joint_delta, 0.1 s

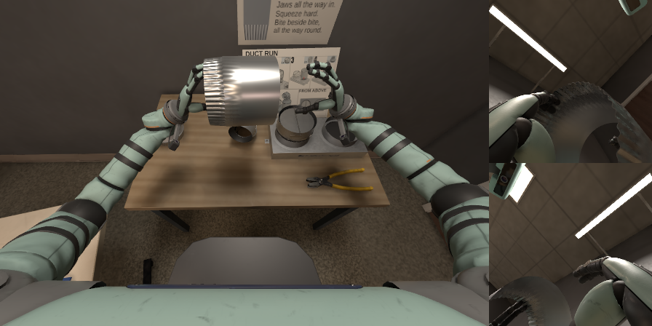R joints 37 49 -37 85 -13 80 47, 465 -138 399, 0 100 0, 0 0 100, 81, tips 13 -17 100, 18 95 101, 3 96 102. L joints 32 31 -25 91 -32 65 64, 457 58 390, 3 -100 -3, -4 2 -100, 81, tips 0 18 96, 18 -110 90, 3 -109 93. Torso joints 287. Base. Head 0 54. Camera 107 0 680, 51 0 -86, 0 -100 0

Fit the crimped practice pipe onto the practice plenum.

R499500500502500499500500t500501500i500500500m500499500 L519488496478494537477500t514532465i501490492m501474474 B500500500
